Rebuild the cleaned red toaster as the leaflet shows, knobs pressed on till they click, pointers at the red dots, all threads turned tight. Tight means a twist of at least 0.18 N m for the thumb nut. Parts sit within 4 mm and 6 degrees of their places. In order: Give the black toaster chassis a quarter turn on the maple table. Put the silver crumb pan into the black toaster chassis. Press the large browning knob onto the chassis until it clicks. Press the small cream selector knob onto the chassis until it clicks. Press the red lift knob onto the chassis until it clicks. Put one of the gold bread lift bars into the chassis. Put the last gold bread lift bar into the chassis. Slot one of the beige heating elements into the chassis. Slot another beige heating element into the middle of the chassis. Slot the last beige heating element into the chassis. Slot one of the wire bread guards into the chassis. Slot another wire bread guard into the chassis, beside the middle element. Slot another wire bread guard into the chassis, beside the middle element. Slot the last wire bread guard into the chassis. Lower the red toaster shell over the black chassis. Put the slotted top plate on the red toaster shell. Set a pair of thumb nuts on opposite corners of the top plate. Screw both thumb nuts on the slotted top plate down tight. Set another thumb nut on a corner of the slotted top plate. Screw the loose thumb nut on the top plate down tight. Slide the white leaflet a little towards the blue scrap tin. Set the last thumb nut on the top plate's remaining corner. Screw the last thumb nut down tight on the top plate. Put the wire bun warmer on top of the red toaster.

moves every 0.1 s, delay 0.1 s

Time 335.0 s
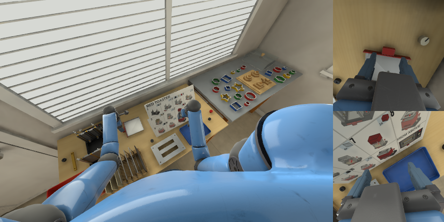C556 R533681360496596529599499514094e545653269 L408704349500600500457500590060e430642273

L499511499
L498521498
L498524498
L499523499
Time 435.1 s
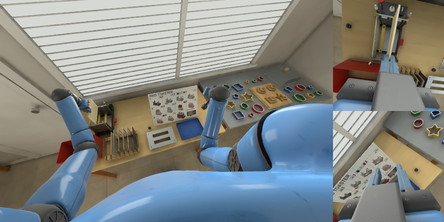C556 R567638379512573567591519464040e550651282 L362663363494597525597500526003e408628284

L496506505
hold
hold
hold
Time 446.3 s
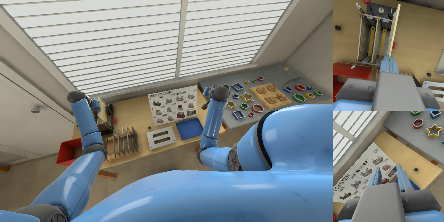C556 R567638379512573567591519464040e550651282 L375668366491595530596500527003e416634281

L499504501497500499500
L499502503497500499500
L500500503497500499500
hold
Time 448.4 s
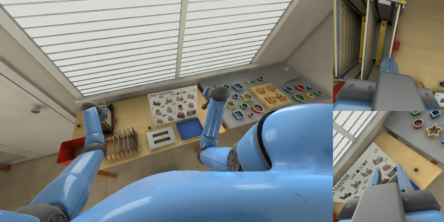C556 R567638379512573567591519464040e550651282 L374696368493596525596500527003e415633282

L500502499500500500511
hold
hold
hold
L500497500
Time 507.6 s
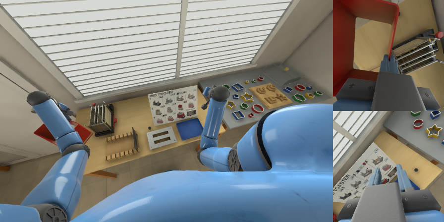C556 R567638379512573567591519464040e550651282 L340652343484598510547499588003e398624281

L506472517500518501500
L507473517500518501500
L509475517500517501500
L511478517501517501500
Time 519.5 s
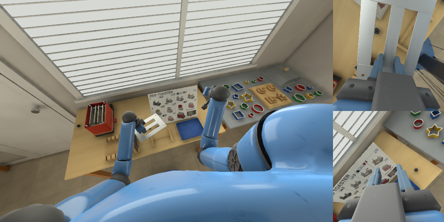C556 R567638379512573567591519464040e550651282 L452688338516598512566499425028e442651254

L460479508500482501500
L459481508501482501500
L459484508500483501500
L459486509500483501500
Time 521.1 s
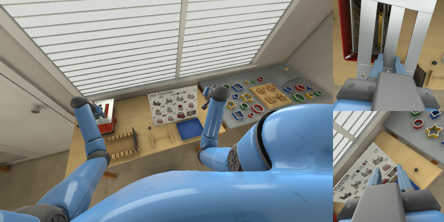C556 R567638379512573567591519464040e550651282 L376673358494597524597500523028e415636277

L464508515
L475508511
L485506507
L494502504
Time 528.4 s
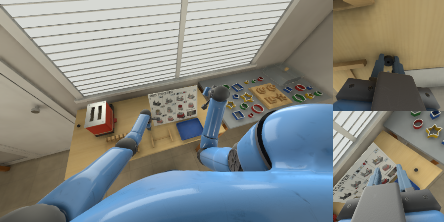C556 R567638379512573567591519464040e550651282 L460728358500600500506500600024e450633287

hold
hold
hold
R505505502497497498506 L500492500
R510511503494494496500 L500484500
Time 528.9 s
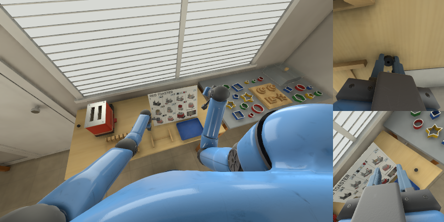C556 R568640379511575565593516467040e550651283 L460725359500600500506500600024e450634286

R513517504492491494500 L500479500
R515522504490489492500 L500476500
R516526503489488492500 L500480499
R516528502488487493500 L500487499
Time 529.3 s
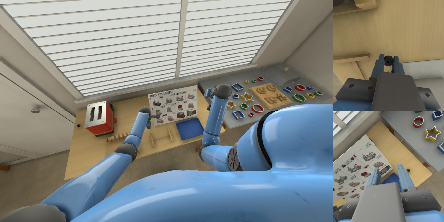C556 R575651381509583555598501482046e553649286 L460716359500600501506499600024e449638282

R515529502488486493500 L500494499
R515532501489486494500 L500498500
R514534500489486494500
R514534499489486494500
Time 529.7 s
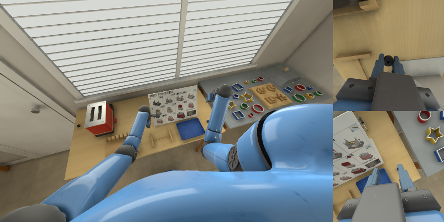C556 R581665382507591541599490505046e555648289 L460715358500600500506500600024e449638281

R513535497490486495500
R512537496490485496500
R511538496489485497500
R511539495489485497500
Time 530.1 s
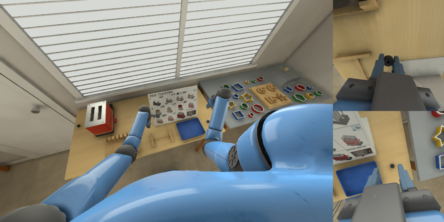C556 R587682380504596527595488530046e558647292 L460715359500600500506500600024e449638281

R511540494490485497500
R510540493490485498500
R509540493490485499500
R508540492490485499500
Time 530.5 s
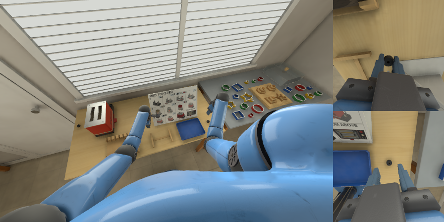C556 R591699377502599513586492550046e560645295 L460715358500600500506500600024e449638281

R508538492491485500500
R507533494492487500500
R506523496495491500500
R504514498497494500500
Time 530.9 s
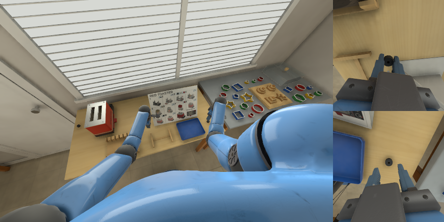C556 R594713375500600502575499567046e563642301 L460715358500600500506500600024e449638281

R502507498498497500500
hold
hold
hold
hold
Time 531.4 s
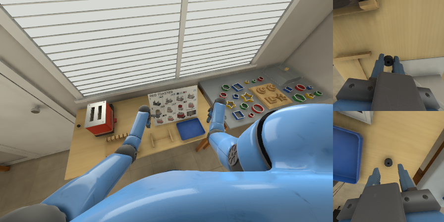C556 R594715374500600500573500569046e564641302 L460715358500600500506500600024e449638281

hold
hold
R499500500
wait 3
R500509500
R500519500
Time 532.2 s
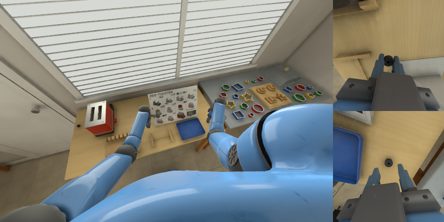C556 R594718375500600500573500569046e564641303 L460715359500600500506500600024e449638281

R500522500
R500521500
R500516500
R500511500
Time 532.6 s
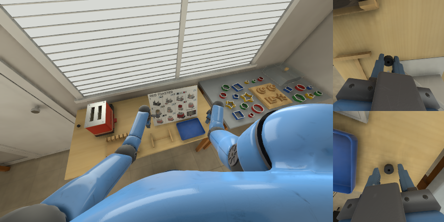C556 R594726374500600500573500569046e565639306 L460715358500600500506500600024e449638281

R500505500
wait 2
R500500500500500500460
R500500500500500500460
R500499500501500500460
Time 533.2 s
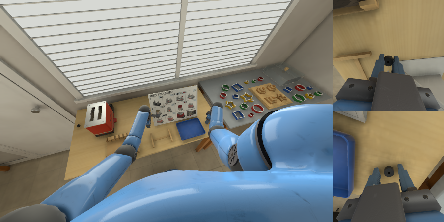C556 R594728375500600500573500569046e566638307 L460715358500600500506500600024e449638281

hold
R500500499500500500460
hold
hold
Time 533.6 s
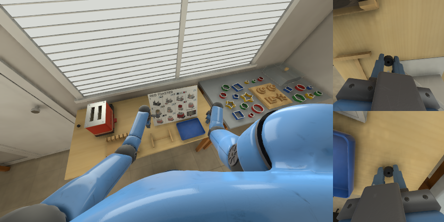C556 R594728374500600500573500569024e565639306 L460715358500600500506500600024e449638281

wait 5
R500490500 L501487501500498500500
R499479500501499500500 L503472503500496500500
R495470498504493500500 L504460505500495500500
R490463495507488499500 L504453506500494500500
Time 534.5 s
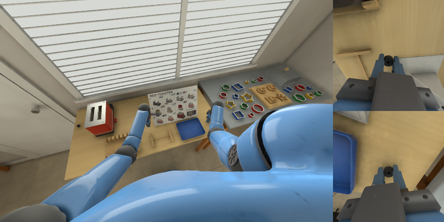C556 R593719374500600503570497572024e563642300 L461705360500600501501499600024e449638280

R487458493508486497500 L506450506500493500500
R485455493509485496500 L508451506500493500500
R485454493509485496500 L511457507499492500500
R486455493509485496500 L514464507499492500500
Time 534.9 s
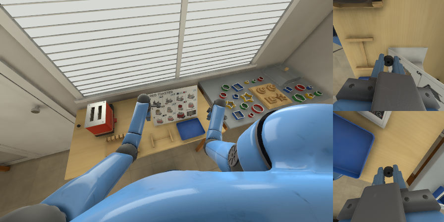C556 R588702372503599516554485583024e556649287 L464685363500600501491499600024e452635285

R485458494509485496500 L514476505499494500500
R484460493508486495500 L512487503499496500500
R483462492508486494500 L507494501
R482464492509485494500 L502498500500499500500
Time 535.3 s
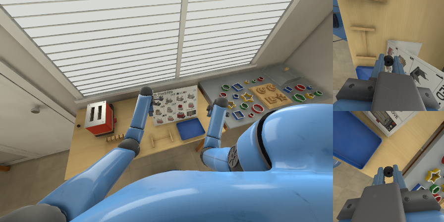C556 R581683369506595530533470589024e552652278 L470676364500600500483500598024e454632288

R481467492509485493500
R481471492508486492500
R482476492508486492500
R482480492508487492500
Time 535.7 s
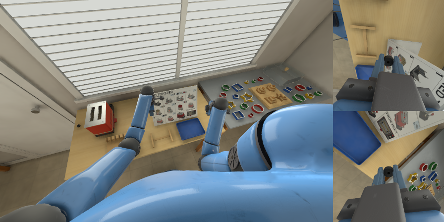C556 R573670365508590544509456589024e549653270 L470676364500600500482500598024e454632288

R483485492507488492500
R486490493506490493500
R489494494504493495500
R492497495502496497500
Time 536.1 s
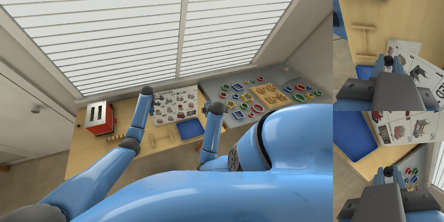C556 R566664362510584554488447584024e546654262 L470676364500600500482500598024e454632288

R496499498501498499500
hold
R500500500
hold
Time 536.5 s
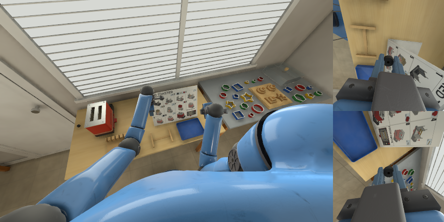C556 R564663361510583555485446583024e546654260 L470676364500600500482500598024e454632288

B500500501
B503504507
B509511518
B515518531
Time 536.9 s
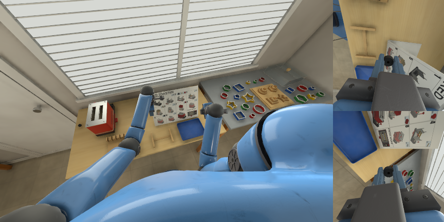C555 R563663362509583556486446583024e545654260 L469676365499600500482500598024e453633289

B520524543
B525530552
L496501502500500499500 B528535560
B529539565
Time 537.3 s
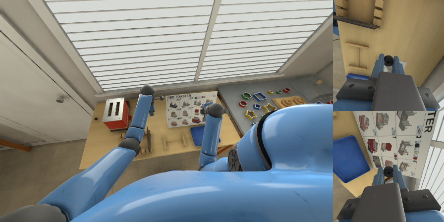C556 R564663361510583555485446583024e546654260 L470676364500600500482500598024e454632287

L499499498 B530540568
B530539568
B529537565
B527535560
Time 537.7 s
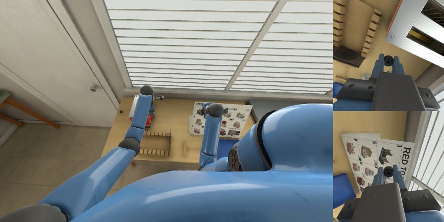C556 R565663361510583555485446583024e550654258 L470676364500600500482500598024e458632287

B524530553
B520524543
B515518531
B509511518
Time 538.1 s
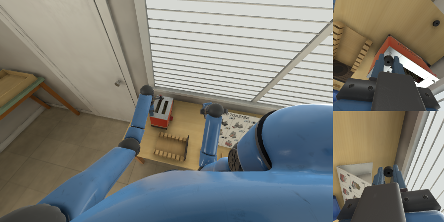C556 R565663361510583555485447583024e548654259 L471677364501600500482501598024e455632287

hold
hold
hold
hold
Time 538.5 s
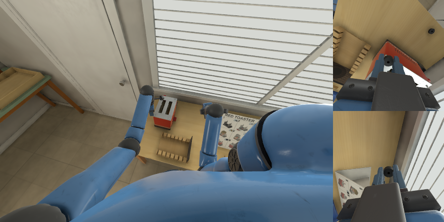C556 R564663361510583555485446583024e545654261 L470676365500600500482500598024e453633288

hold
hold
hold
hold
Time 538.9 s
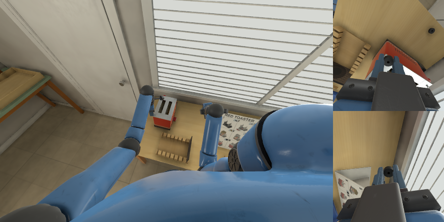C556 R565663361510583555485446583024e547654260 L470676364500600500482500598024e455632287

hold
hold
L504498501500497500500
L507497501500495500500
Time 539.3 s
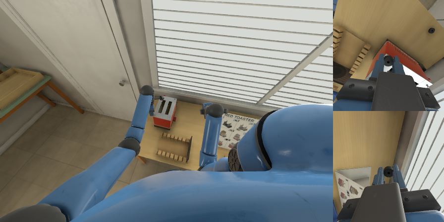C556 R564663361510583555485446583024e546654260 L470676365500600500480500598024e454632288

L508499500500496500500
L506502499500497500500
L504502499500498500500
hold
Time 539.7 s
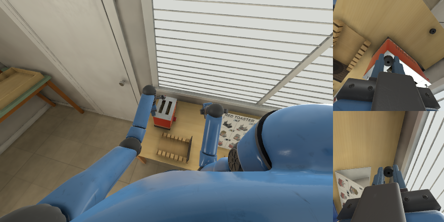C556 R564663361510583555485446583024e546654260 L473676365500600500475500597024e456632288

hold
hold
hold
R489501509496498499500
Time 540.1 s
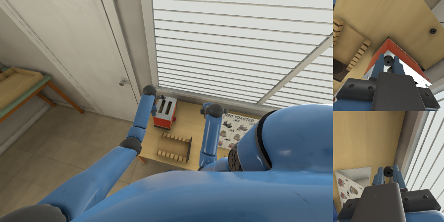C556 R564663361510583555485446583024e546654260 L473676364500600500475500597024e456632288

R478502519492496499500
R469504528489494499500
R463506533487493499500
R461506535487492499500
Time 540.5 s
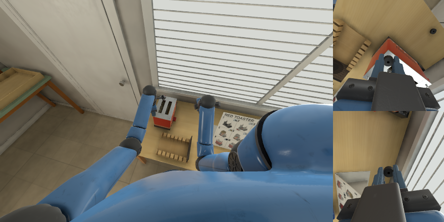C556 R549666375507591540476463590024e546652278 L473676364500600500475500597024e455632288

R461506534487491499500
R460507532486491499500
R460508532486491500500
R460509532486491501500
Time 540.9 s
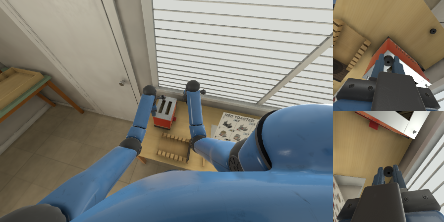C556 R532669390504598520463483591024e540643302 L473676365500600500475500597024e456632288

R461511531486491502500
R463512528487491502500
R468512524489492502500
R477509518494495502500
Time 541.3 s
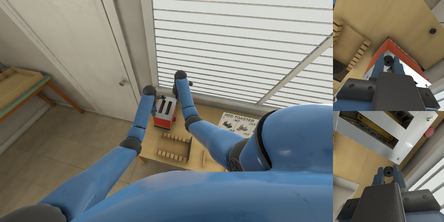C556 R518674400501600502452499588024e533628322 L473676364500600500475500597024e456632288

R486506512498498501500
R494504505
R499501501
hold
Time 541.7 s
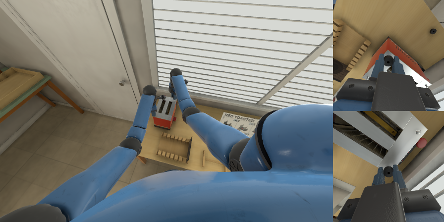C556 R514676404500600500451500587024e531623326 L473676365500600500475500597024e456632288

hold
hold
hold
R504503501 L502501501
